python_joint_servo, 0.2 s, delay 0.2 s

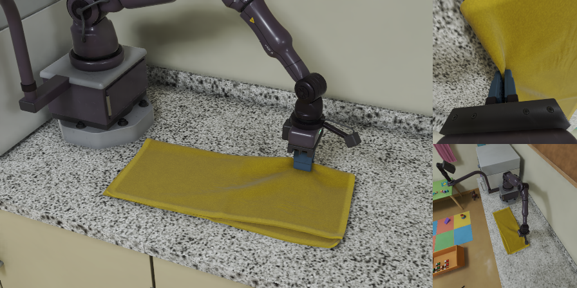R joints -8 69 -23 65 28 50 -19, 526 -42 43, 0 0 -100, 0 -100 0, 5. Camera 736 -1014 750, -33 76 -56, 92 39 -1
arm.servo_j([-0.135, 1.209, -0.397, 1.142, 0.487, 0.877, -0.339])
arm.gripper.move(0.005)

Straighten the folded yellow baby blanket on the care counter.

arm.servo_j([-0.136, 1.230, -0.391, 1.135, 0.489, 0.863, -0.334])
arm.gripper.move(0.022)
